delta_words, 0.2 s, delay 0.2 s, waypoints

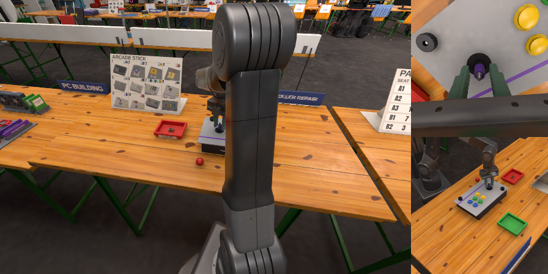R 63 479 610, 0 100 0, 79 0 -61, 30. Base. Camera 568, 0 67 74, 100 0 0

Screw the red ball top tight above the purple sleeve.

R up 20 tipaway 0 B500500500
